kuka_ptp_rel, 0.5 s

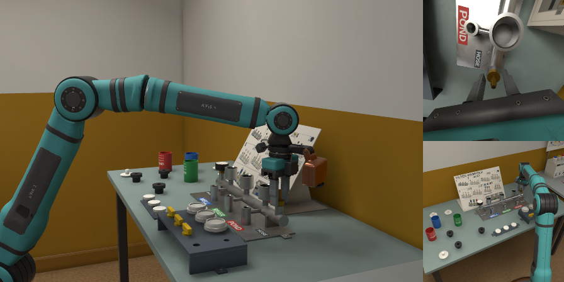R joints 19 22 78 0 80 39, 832 -262 90, 0 0 -100, 85 53 0, 37. Camera 380 -1315 439, 24 96 -16, 97 -24 0

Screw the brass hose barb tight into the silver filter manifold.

PTP_REL {A1 0.06, A2 0.03, A3 -0.04, A4 0.20, A5 -0.03, A6 -57.05}
